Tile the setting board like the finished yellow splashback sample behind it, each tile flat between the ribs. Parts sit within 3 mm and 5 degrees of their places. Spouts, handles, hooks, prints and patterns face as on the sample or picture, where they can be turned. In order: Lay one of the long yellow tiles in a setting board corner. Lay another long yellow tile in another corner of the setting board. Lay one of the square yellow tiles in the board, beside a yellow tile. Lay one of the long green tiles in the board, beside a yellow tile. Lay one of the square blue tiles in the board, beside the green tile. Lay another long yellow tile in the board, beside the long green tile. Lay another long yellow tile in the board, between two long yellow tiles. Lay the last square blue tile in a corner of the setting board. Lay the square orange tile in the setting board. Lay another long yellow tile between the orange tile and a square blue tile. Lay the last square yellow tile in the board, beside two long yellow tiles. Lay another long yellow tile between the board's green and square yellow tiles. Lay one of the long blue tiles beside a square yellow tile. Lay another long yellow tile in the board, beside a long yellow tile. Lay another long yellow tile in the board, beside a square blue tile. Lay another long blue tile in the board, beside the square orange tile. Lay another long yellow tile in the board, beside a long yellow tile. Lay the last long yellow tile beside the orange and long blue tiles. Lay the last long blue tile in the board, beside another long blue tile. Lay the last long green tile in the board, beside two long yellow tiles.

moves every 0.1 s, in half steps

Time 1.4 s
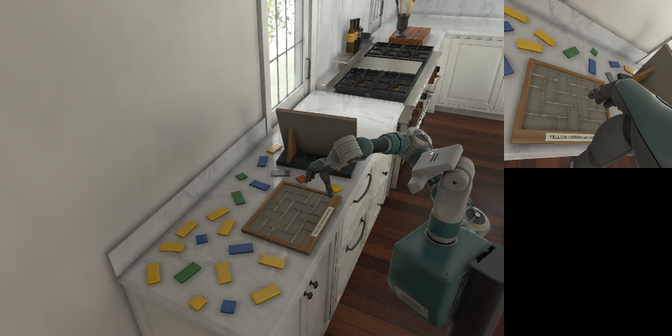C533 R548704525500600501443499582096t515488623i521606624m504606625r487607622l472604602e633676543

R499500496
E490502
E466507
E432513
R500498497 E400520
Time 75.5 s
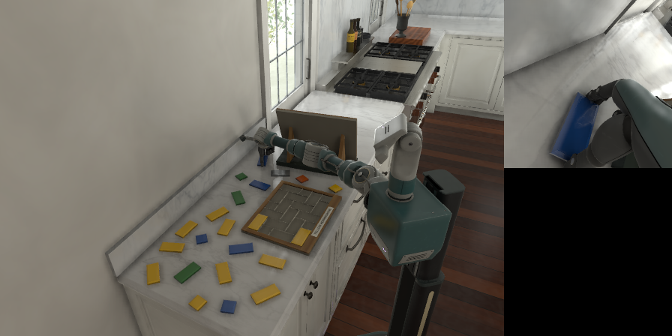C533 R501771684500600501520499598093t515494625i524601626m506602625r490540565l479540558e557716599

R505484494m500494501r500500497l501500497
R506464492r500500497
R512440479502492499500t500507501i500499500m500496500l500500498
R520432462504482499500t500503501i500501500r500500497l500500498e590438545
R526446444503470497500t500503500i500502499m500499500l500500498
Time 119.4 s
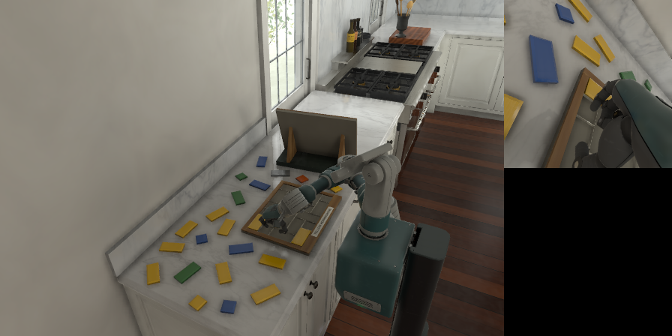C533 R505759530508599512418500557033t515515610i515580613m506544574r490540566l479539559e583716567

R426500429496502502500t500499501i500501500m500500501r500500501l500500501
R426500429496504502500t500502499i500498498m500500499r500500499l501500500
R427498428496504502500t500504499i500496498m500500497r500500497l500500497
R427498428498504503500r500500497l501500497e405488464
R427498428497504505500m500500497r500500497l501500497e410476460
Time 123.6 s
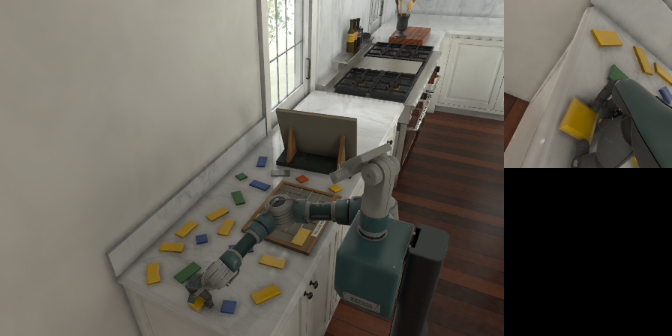C533 R439776465500600500423500564026t516518607i516575607m506543574r490540565l479539559e514719512

Rt500514496i502486495m500500497r500500497l501500497
R503496499t501514496i502485495m500500497r500500497
R501480498m500500497r500500497l501501498
R502460501m500500497r500500497l501501498
R508438507m500500497r500500497l500500498
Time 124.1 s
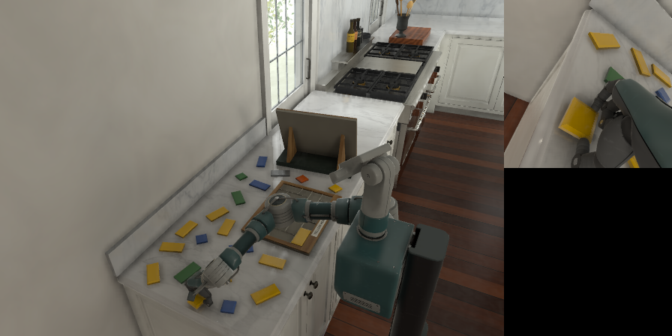C533 R439773465500600500423500564025t517519607i516575607m506544568r491540561l479540555e513716513

R516428519501500498500m500500497l500500498e505466526
R534436544505498496500m500500497r499501497l500500498e518474548
R548454567508496495500
R558476582509496494500t500514496m500501498l500501498
R563492585509496494500
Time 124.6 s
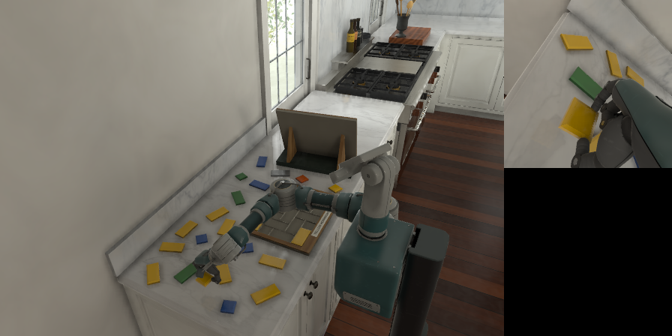C533 R449759479503600505422499562025t517519607i516575607m506544564r490541557l479540552e519709527

R565500586509496494500m500501498r500502499l500501499
R563500585510496492500
R563500585510494492500
R561498584510494492500e566496565
R561498584509496494500
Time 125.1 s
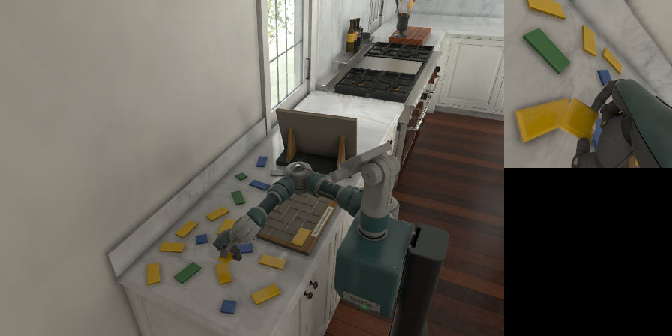C533 R466759503509599513419499558025t517519607i516575607m506545562r490542556l478541551e535707547

R561500584509496494500
R563500585510496492500
R563500585510496492500
R561500584509496494500
R561498584510496495500
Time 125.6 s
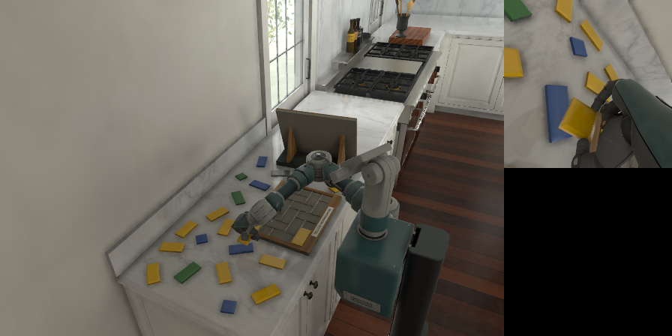C533 R483759527514597521417500555025t517519607i516575607m506545562r490542556l478541551e557704561

R563500585510496495500
R562500582509496494500
R557506576509496494500
R548512564509496494500
R532524543507498497500
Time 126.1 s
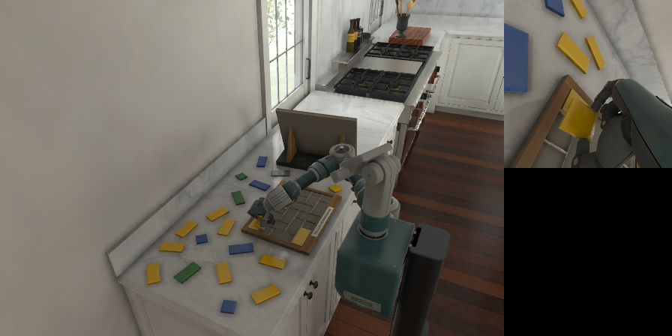C533 R498761549518594529415500552025t517519607i516575607m506545562r490542556l478541551e579703567

R517528522
R506520506
hold
hold
R502498497
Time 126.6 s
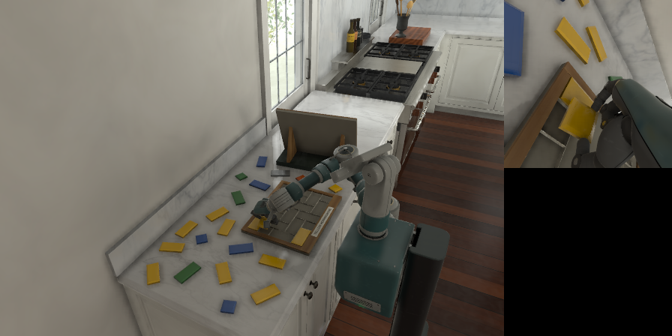C533 R500765552518593531414500552025t517519607i516575607m506545562r490542556l478541551e583705568

R502500497
R503512490
R503522483500498500500
R502524485
R501518491
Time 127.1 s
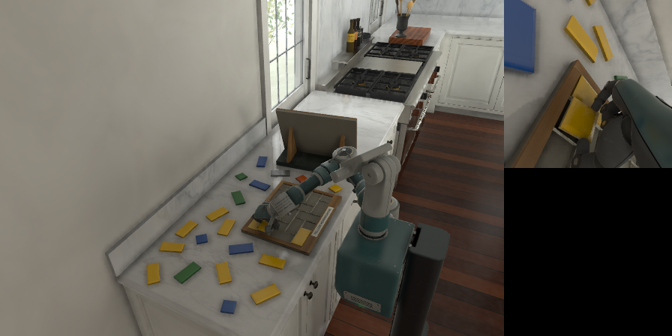C533 R501769550518593531414500551025t517519607i516575607m506545562r490542556l478541551e582706568

R500512493
R500508493
hold
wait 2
Rt500507498i501492498
R499496497t501500500i500499500
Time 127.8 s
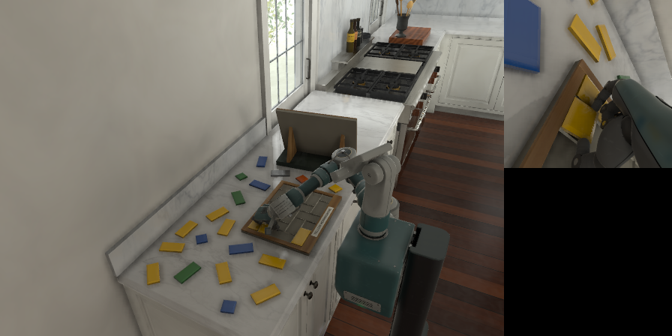C533 R501771549518594530414500551026t516519607i516575607m506545562r490542556l478541551e581707567

Rt499499500i500501500
R500494496t499498501i500502500
R500492496t499498501i500502500
R501488498t500497502i500502501
R499476497t500497502i499503503m500499502r500499501l500499501
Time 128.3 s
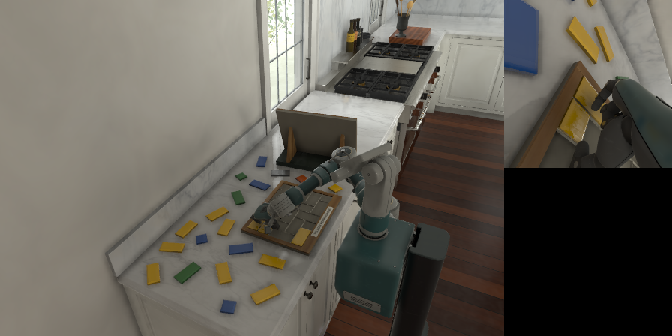C533 R501769549518594530414500551031t516516609i516579608m506545562r490542556l478541551e581707567

R497464493499500502500m500499506r500497503l501498503
R479456480498502503500m500499508r500499506l501498505
R459456468495504504500m500499507r500499505
R436470455493506503500t500499500m500500505
R424484447492508505500m500500503r500500502l500500502
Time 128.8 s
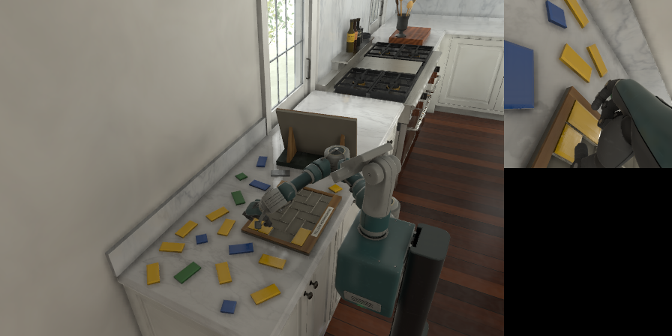C533 R490759542516595526416500554033t516514610i515581611m506543572r490540562l479539556e572704566

R420496442490508505500m500500502r500500502
R420498442491508506500r500500502l500500502
R420498442491508506500r500500502l500500502
R419496441490508508500r500500502
R420498442490506508500
